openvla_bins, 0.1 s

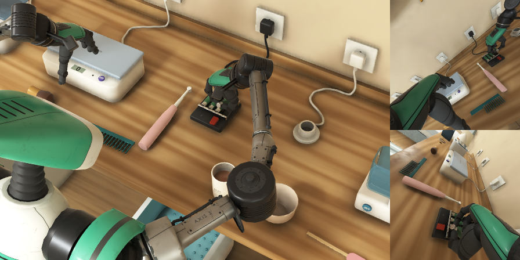R 69 -61 1666, 6 66 74, -66 -53 53, 2, tips 18 34 106, 20 57 108, 6 45 63, -10 43 56, -22 42 51. L -271 -153 1508, 3 65 76, -52 66 -54, 96, tips 15 12 123, 21 -106 124, 4 -106 125, -13 -107 122, -28 -104 102. Camera 1296, -4 -65 -76

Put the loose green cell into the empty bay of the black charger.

130 128 132 128 118 119 0 128 128 128 128 128 128 128 128 128 128 128 128 128 128 128 128 128 128 128 128 128 255 128 128 128 128 128 128 128 128 128 128 128 128 128 128 128
